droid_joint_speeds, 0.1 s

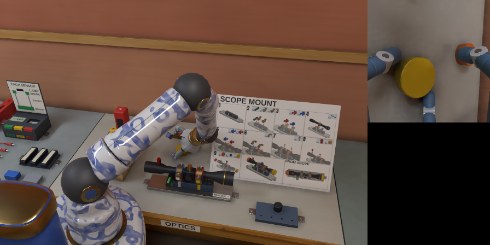R joints 50 58 26 102 59 28 -75, 583 -107 30, 51 50 -70, 85 -38 35, 77, tips 0 -46 146, 41 23 146, -40 24 147. Torso joints 577. Base. Camera -491 -384 915, 80 19 -57, 22 -98 -3

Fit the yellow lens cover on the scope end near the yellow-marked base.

[0.00, -0.04, 0.02, 0.04, 0.01, -0.01, 0.00, 0.50, 0.000, 0.067, -0.003, -0.051, -0.028, 0.000, 0.046, -0.038, -0.001, -0.001, 0.000, 0.000, 0.00]
